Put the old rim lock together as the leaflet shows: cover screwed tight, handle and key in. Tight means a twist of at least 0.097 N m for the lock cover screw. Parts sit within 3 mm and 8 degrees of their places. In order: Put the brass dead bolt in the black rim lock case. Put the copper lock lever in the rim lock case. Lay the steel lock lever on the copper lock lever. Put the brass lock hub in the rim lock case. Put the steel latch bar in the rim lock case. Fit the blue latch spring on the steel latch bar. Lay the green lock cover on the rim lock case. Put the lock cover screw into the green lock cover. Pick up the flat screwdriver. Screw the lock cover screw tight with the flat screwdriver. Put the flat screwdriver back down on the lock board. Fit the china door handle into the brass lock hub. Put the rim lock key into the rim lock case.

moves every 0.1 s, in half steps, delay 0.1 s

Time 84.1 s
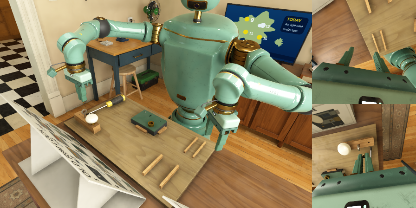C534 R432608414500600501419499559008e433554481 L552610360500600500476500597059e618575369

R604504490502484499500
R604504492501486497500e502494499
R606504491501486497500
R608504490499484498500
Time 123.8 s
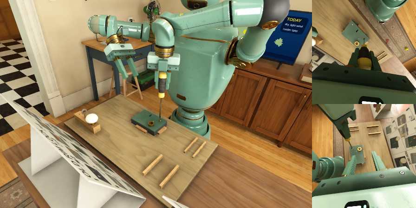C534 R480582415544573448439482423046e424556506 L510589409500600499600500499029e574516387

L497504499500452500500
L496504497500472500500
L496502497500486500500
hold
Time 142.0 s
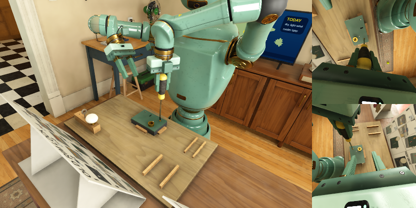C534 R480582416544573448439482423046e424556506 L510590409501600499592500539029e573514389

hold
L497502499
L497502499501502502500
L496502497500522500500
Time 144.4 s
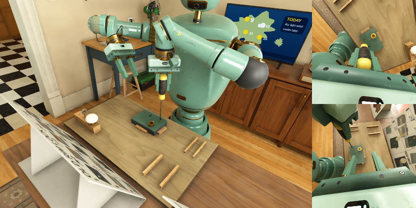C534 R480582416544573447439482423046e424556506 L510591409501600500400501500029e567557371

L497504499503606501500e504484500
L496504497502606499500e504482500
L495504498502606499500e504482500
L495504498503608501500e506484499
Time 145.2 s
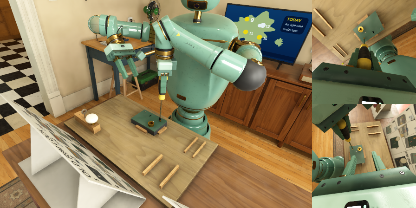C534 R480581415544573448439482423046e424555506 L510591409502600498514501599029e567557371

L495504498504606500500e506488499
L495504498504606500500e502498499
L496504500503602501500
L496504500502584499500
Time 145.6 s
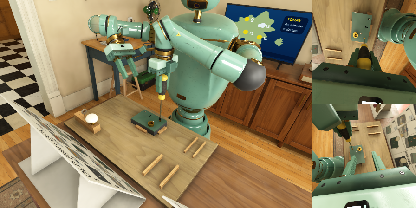C534 R480582416544573448439482423046e424556506 L510591409501600498580501560029e566560371

L496504500502564499500
L496504500503536501500
hold
hold
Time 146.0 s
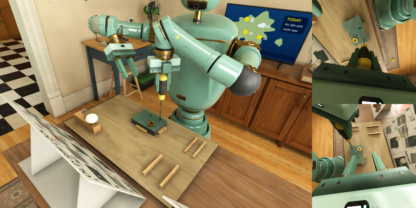C534 R480581416544573448439482423046e424556506 L510591409500600498597500526029e565563372

hold
hold
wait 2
L497502499502490499500
L497498499502480499500
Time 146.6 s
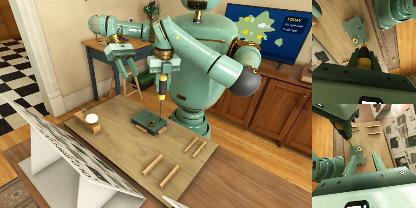C534 R480582416544573448439482423046e424556506 L510591409500600498596500528029e565563372

L497492499502484499500
L496486497503488501500
L492478498503468505500
L487474498505440509500
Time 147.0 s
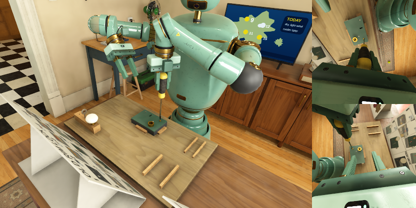C534 R480582416544573448439482423046e424556506 L510587409499600500590501544029e566559371

L485480497509416509500
L483492498513402511500
L483498498515398510500
L482500496518400508500
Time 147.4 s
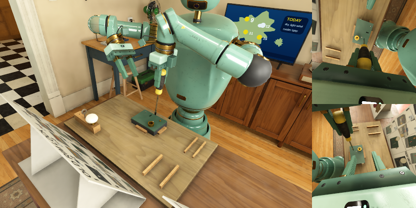C534 R480582415544573448439482423046e424556506 L507585409490599505541500591029e570553371

L480502497523398508500
L481504499524400507500
L483504498527398504500
L482502496529400503500
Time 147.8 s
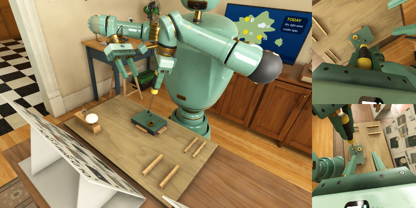C534 R480582416544573448439482423046e424556506 L503585409480597511467483593029e575550370

L480502497532400501500
L481502499534402500500
L483502498538402498500
L482502496541404496500
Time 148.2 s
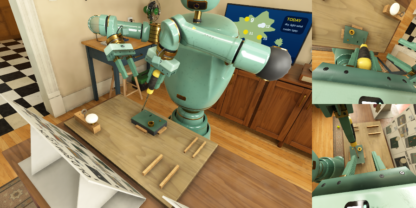C534 R480582416544573448439482423046e424556506 L500585409469594516414465538029e580547369

L482502496543406495500
L482502496545406494500
L483502498546408493500
L482502496551410493500
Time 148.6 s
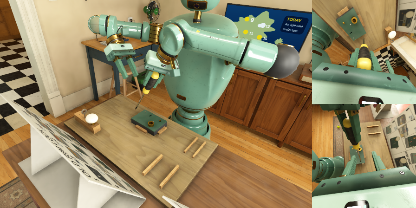C534 R480582416544573448439482423046e424556506 L497586409459589522413470461029e584546369

L482502496554410491500
L482500496555412489500
L485500497559414487500
L484502495560414486500e527468508
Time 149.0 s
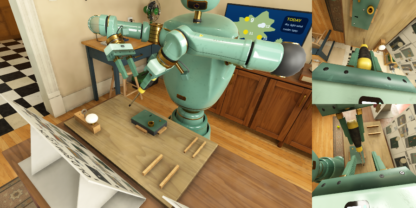C534 R480582416544573448439482423046e424556506 L494586408451583526450498413029e586545369

L484502495562418485500e525466509
L482500496562420485500
L484500495560426486500
L486500494556436486500
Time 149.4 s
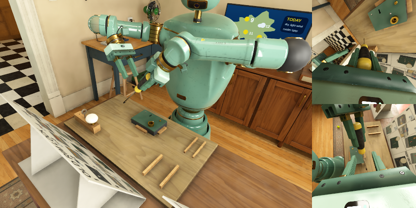C534 R480582416544573448439482423046e424555506 L490586408441575530516548414029e589541370

L488502495548448488500
L490500494538460491500
L491500496528472494500
L493502495518482495500
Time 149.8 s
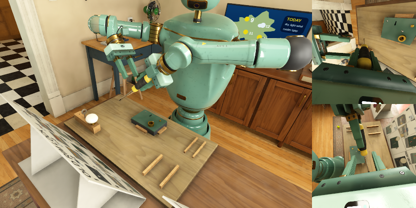C534 R480582416544573448439482423046e424555506 L489586408437571533543567439029e590540370

L495502496512490496500
L495500496506494499500
hold
L498502496
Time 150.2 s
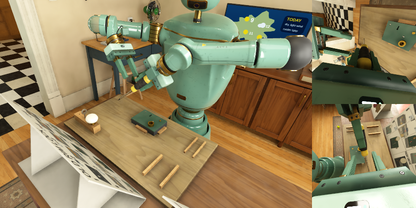C534 R480582416544573448439482423046e424555506 L488586408436569533549570448029e590540370

L498502496
hold
hold
hold
L497500495
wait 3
R506516486
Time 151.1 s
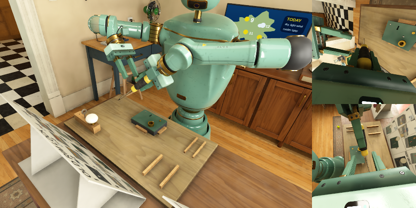C534 R480582416544573448439482423046e424555506 L488586408436569533549570448029e590540370

R516532475
R520538469
R519536472
R513530477
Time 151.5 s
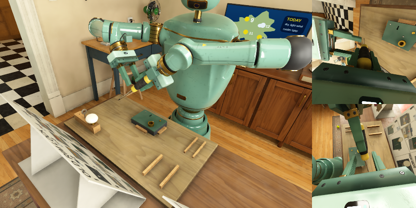C534 R484589410544573448439482423046e425558500 L488586408436569533549570448029e590540370

R510524481
R505514488
hold
hold
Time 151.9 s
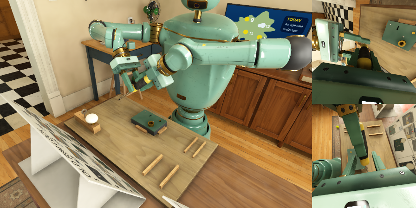C534 R486592408544573448439482423046e426559498 L488586408436569533549570448029e590540370

R496502497500500500460
R497502495500500500460
R497502495502500499460
R498502496502500499490
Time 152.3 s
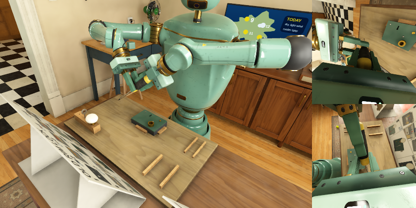C534 R486592408544573448439482423027e426559498 L488586408436569533549570448029e590540370

R498502496500500500490
R498502496500500500490
hold
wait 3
L495502496500500500521
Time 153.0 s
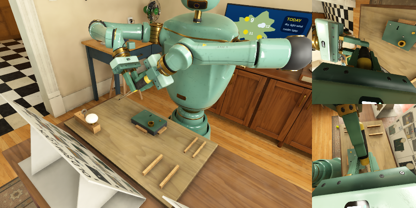C534 R486592408544573448439482423026e426559498 L488586408436569533549570448029e591540370

hold
hold
hold
L502496495
L510488490
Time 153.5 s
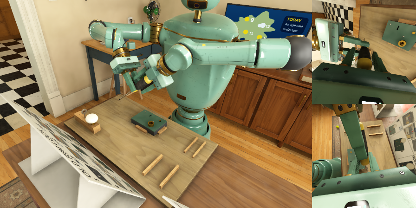C534 R486592408544573448439482423026e426559497 L489585408436569533549570448050e591540370

L525472482
L539456475
L542452473e571470514
L538458477
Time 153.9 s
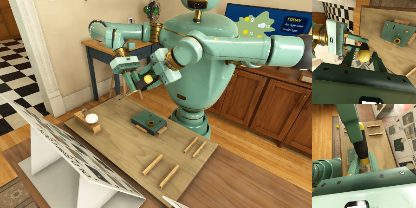C534 R486592408544573448439482423026e426559497 L495578404436569533549570448050e597539370

L527468483
L517478486
L509488488
L505494493
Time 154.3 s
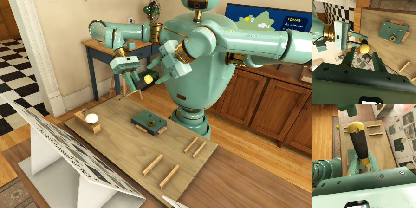C534 R486592408544573448439482423026e426559497 L501571401436569533549570448050e605538371

hold
L498500496
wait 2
R488508504499494507500 L506506486496504497500
R478516514501486518500 L518514474492506493503
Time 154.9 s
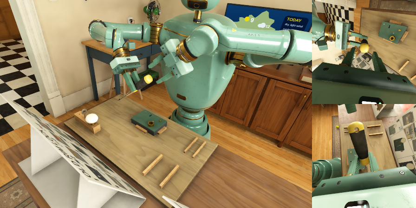C534 R486592409544573448439482423026e426559498 L502571401436570533549570447050e606538371

R465526528502474529500 L533522460486508487500
R453534539503462539500 L545530449481510481500
R442542549504450546500 L558536435475514475500
R434546556509442550500 L564540425471518472500e542486514
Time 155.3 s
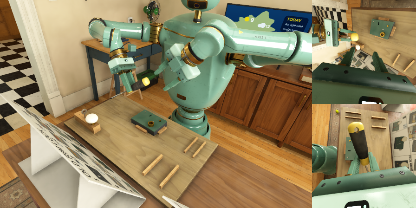C534 R478598416536583458464470411026e425556502 L511576391446580528552557436053e610539371

R431548557510438549500 L568542420471520472500e537486514
R432548559513436545500 L569542422473520471504
R432546559516434543500 L571542421474520469500
R430548560521432539500e503464526 L569540422476520468500
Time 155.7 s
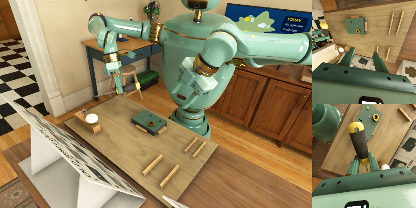C534 R464608430520595478520474406026e425551506 L526585375468593517550532419057e613539372

R433552557522434533500e504466520 L565536427479520470500
R439556551522440529500 L557534433482518471500
R457564534518458520500 L547528443485514476500
R476570515510478510500 L536522453488512482503
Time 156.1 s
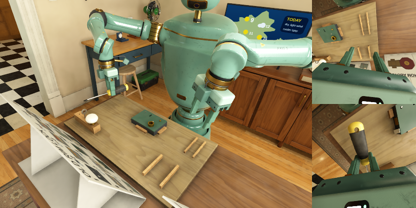C534 R451619442503600498564496423026e425549506 L540592360489599506542510410057e613540372

R488568504505492504500 L527518465492510486500
R495562498 L517512477494506489500
R498544496 L509508486
R498528496 L502504492498502496500
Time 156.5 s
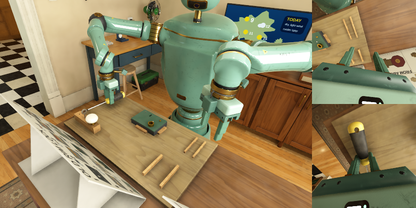C534 R449632444500600502569501427026e425555504 L546594355498600500537501407058e613540371

R498514496 L499504494
R497506499500500500514
hold
R498502496 L498502496
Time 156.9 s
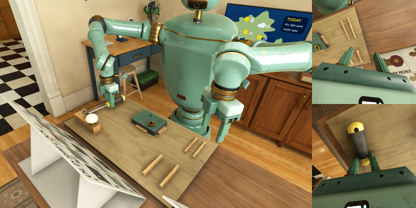C534 R449634444500600501569501427040e425555504 L546595354499600500536500407060e613540371

hold
hold
hold
hold
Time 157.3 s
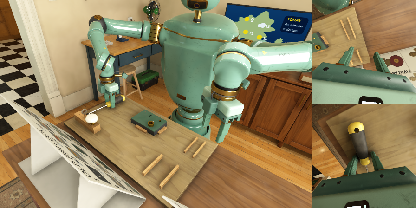C534 R449634444500600501569501427040e425555504 L546595354500600500536500407060e613540371

R498492496
R498480496
R497462499
R497446495500498500503
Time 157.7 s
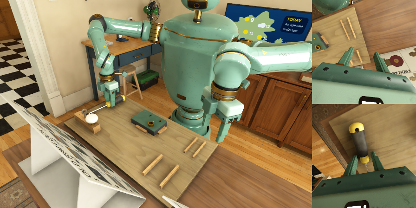C534 R449629444500600501569501427040e425553505 L546595354500600500536500407060e613540371

R495436478498498501500
R492438455496496505508
R484458424491494509500
R480478399486492512507
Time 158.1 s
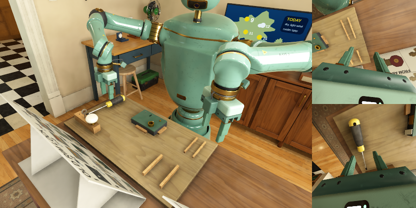C534 R447617435496600497571501429052e427547500 L546595354499600500536500407060e613540371

R478486387483490514500
R476488388483490514507
R479490393484492513500
R480492404486494512504
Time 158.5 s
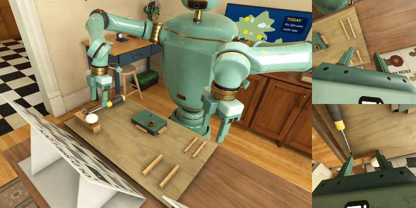C534 R444614415488598486575500434066e431547489 L546595354500600500536500407060e613540371

R483496423488494511500
R487502439489494508500
R489510458
R493514474497498504500
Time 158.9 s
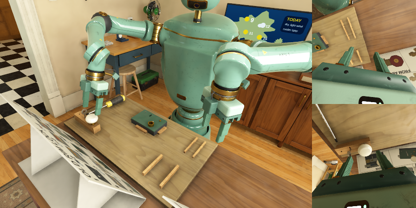C534 R441613399482596478578500437070e436549478 L546595354500600500536500407060e613540371

R495514487
R496510493498500501500
hold
hold
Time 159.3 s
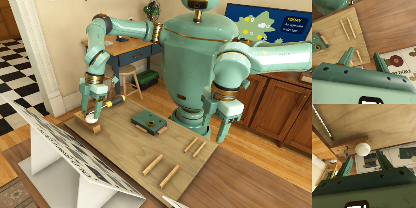C534 R440615398481596477578500438070e437550477 L546595354499600500536500407060e613540371

hold
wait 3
R498516496500500500495
R498530496500500500490
R496536497
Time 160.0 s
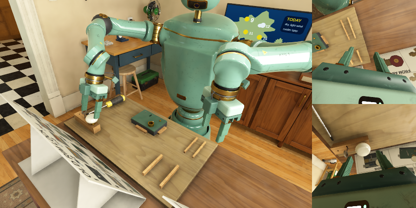C534 R441617399481595477578500438059e436551477 L546595354499600500536500407060e613540371

R495536496
R497530495
R498524496
R498516496
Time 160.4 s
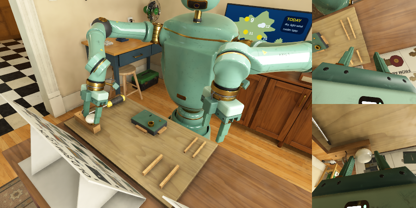C534 R440623399481595477578500438060e436554477 L546595354499600500536500407060e613540371

hold
hold
R497502495500502500460
R497502495500502500460
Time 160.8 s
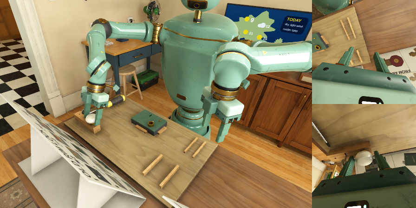C534 R440624399481595477578500438060e436555477 L546595354499600500536500407060e613540371

R497504495500500500460
R497502495500500500490
R497502495502500499490
R497502495502500499490
hold
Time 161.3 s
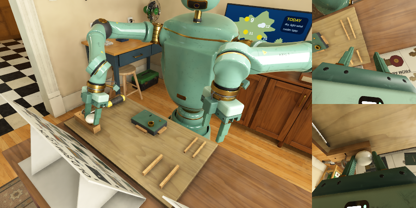C534 R440624399481596477578500437048e436555476 L546595354499600500536500407060e613540371

hold
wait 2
R495492496
R497478495
R498472496
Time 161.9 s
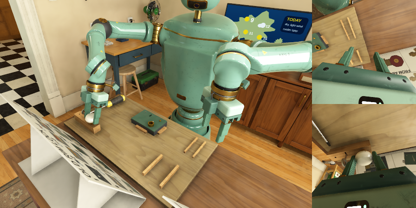C534 R440622399481596477578500437048e436553477 L546595354500600500536500407060e613540371

R500472496
R502462495
R512452496
R545462499
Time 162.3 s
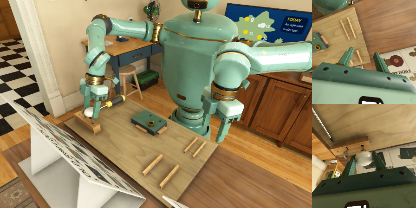C534 R442613399481596477578500437048e437548477 L546595354500600500536500407060e613540371

R580484500
R597498498
R599502499
R600502501
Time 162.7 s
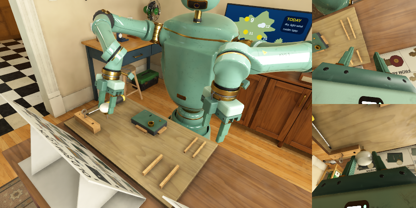C534 R461610399481595477578501437048e441544473 L546595354500600500536500407060e613540371

R600502501
R600504501500498500500
R599504499
R592504498
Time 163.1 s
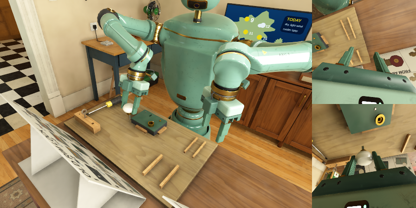C534 R483610400481595477578501438048e449542465 L546595354500600500536500407060e613540371

R581504499501500497500
R565506499
R549512499
R529518498
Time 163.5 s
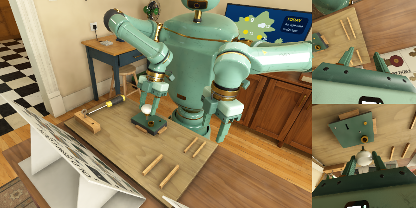C534 R498611400481595477578500437048e457542459 L546595354500600500536500407060e613540371

R512518496
R501514497
R498508496
hold
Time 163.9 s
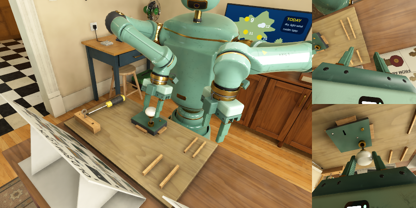C534 R500614400482596477578500438048e457543458 L546595354500600500536500407060e613540371

hold
hold
hold
R501502497
hold
R501502497
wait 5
R499508498
R500516500
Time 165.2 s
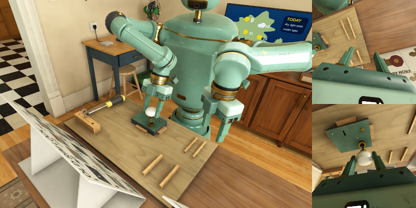C534 R500614400482596477578500438048e457544458 L546595354499600500536500407060e613540371

R500518500
R500516500
R499512498
R498508496
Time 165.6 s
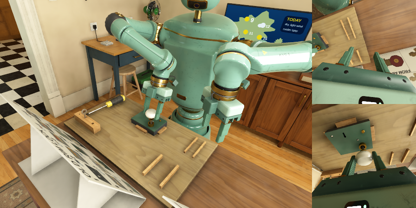C534 R500617401482596477578500438048e457545457 L546595354499600500536500407060e613540371

hold
hold
R501502497
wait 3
R498506496501502502500
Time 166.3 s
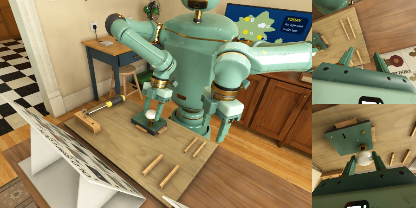C534 R500618401482596477578500438048e457546457 L546595354499600500536500407060e613540371

R498508496
R499510498
R499510498
hold
